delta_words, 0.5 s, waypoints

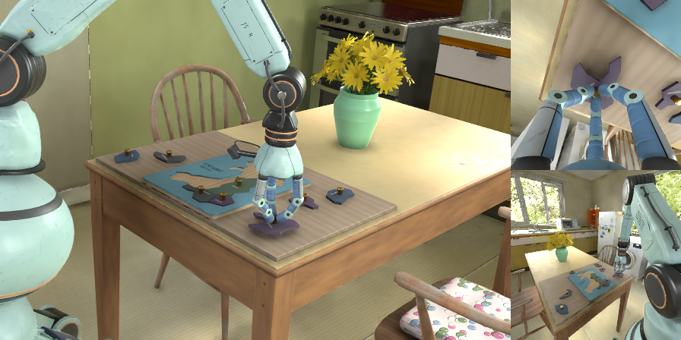R 72 553 1161, 0 100 0, 74 0 67, 8, tips 0 -11 146, 11 6 146, -10 6 145. Base. Camera 598, 2 37 93, 100 -6 0

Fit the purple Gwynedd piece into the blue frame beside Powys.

R left 14 up 34 away 84 ccw 8 close 8t500512493i485491490m514492492 B500500500
